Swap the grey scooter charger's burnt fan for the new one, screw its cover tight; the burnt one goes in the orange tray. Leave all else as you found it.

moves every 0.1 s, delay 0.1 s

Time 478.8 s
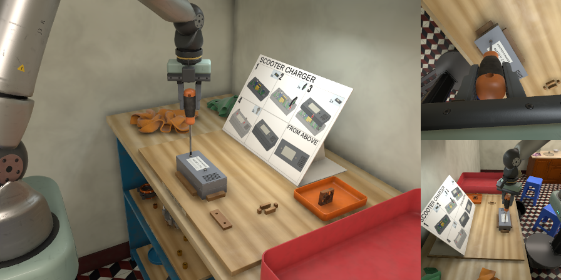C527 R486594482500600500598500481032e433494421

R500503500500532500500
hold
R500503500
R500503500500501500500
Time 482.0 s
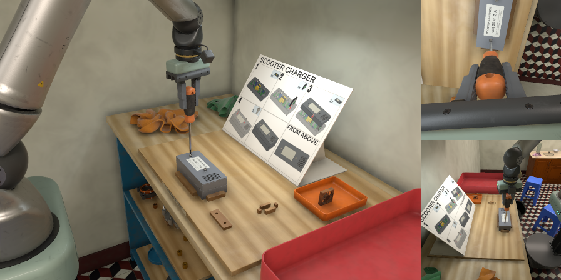C527 R485593483500600500442500419032e455497406

R500500499500447500500
R500500499500446500500
R500500499500446500500
R501500499500447500500
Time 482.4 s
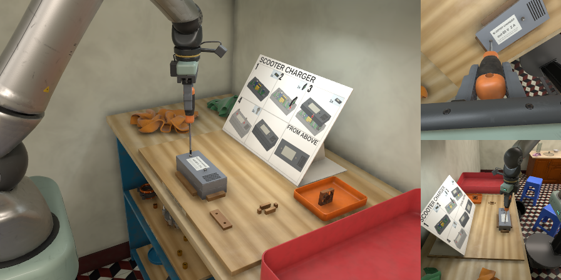C527 R486593482500600500520500402032e461499403

R501500499500447500500
R501500499500451501500e519510490
R500500500500470501500
R500500500500490500500
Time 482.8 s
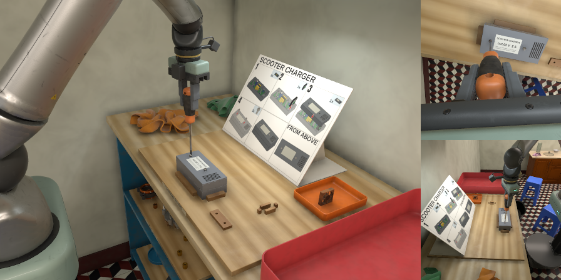C527 R486593482500600500578500438032e467502400

hold
R500500500500500500500
hold
hold
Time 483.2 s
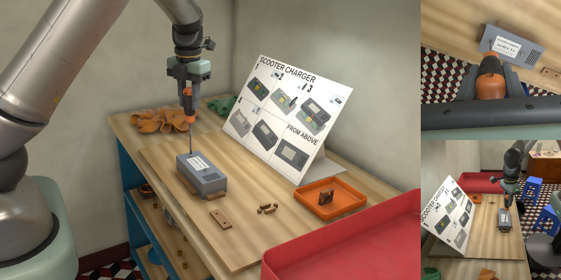C527 R486593482500600500584500445032e468503399

R499503500
R499507500500504500500
R499505500500522500500
R499504500500541500500
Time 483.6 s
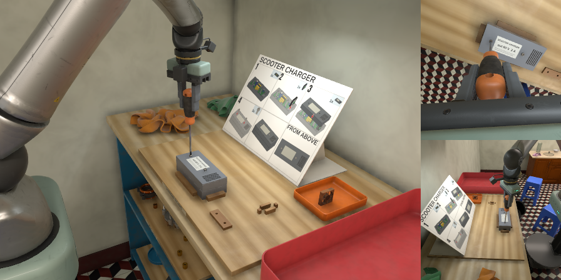C527 R486594482500600500582500443032e468503400

R499504501500550500500
R499504501500552500500
R500504501500552500500
R500504501500552500500
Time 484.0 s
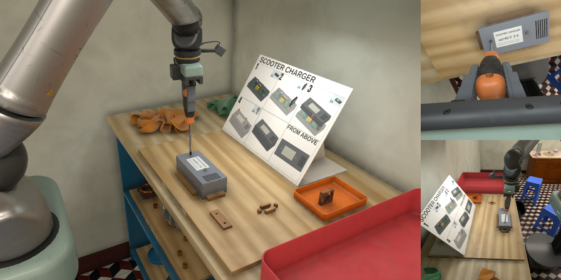C527 R486594482500600500526500404032e461499403

R500504501500552500500
R500504501500552500500
R500504501500553500500
R500504501501552500500
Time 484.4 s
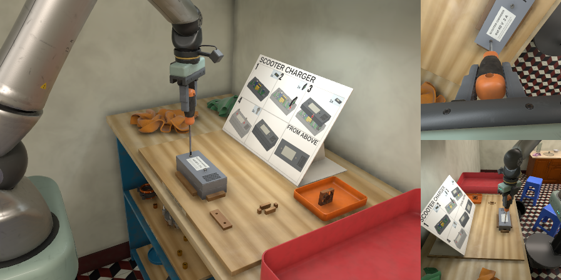C527 R486594483500600500450500414032e455497407

R500504501501552500500
R501504501500553501500
R501504501500553501500
R501504501501552500500
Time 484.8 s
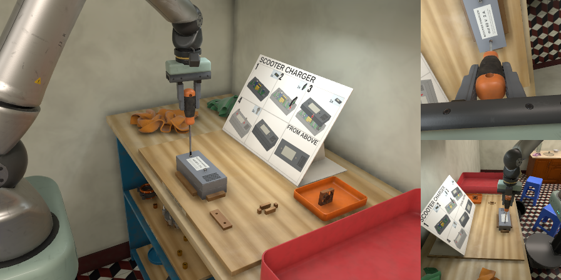C527 R486594483500600499403500475032e450496410

R500504500501553500500
R501504500501553500500
R501504500500554500500
R501504500500551500500
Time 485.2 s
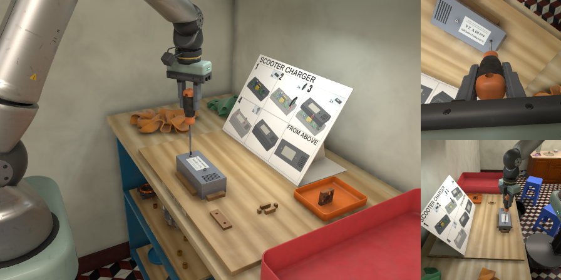C527 R486594483500600500419500559032e445495414

R501504500500532500500
hold
hold
hold
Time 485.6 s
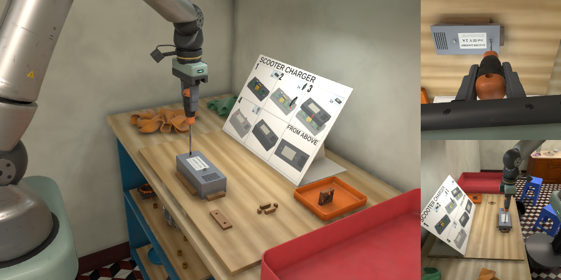C527 R486595483500600500445500583032e444495415

R500503500500496501500
R500502500500489501500
R500497500500490500500
R500492499500495500500
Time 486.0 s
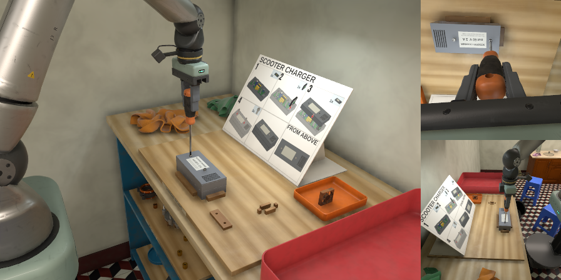C527 R487594483500600500439500579032e444495414

R501484497500491500500
R503481495500483500500
R504488492500473500500
R506496489500464500500
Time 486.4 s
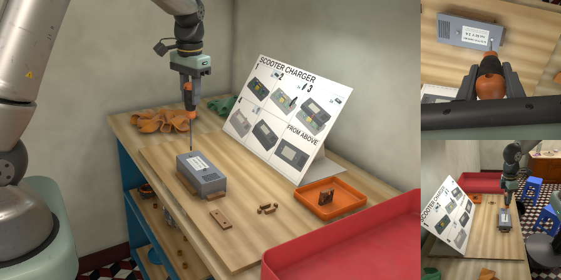C527 R487589482500600500426500567032e443493411

R506499488500460500500
R506500488500460500500
R506500488500460500500
R506500488500460500500
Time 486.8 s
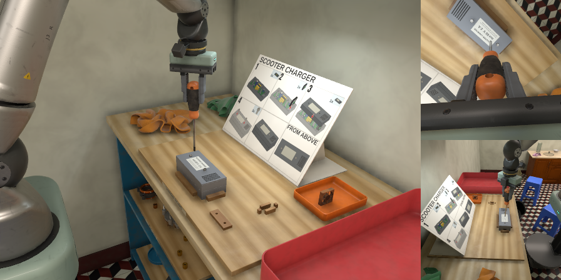C527 R490588477500600500401500515032e445492407

R506500488500460500500
R506500488500460500500
R506500488500460500500e507500487
R506500488500460500500
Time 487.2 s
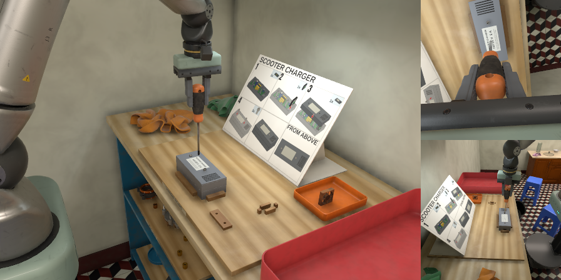C527 R492588471500600500411500455032e447492402

R506500487500461500500
R506500488500461500500
R506500488500461500500
R505501489500464500500
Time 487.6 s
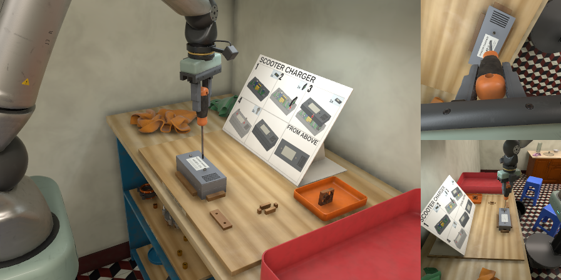C527 R496588465500600500459500409032e451492396

R503505492500474500500
R502508496500484500500
R501506498500492500500
hold
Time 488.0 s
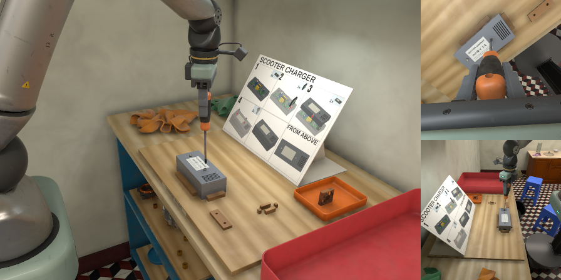C527 R497590462500600500492500400032e452492394

hold
hold
R500506500
R499511500
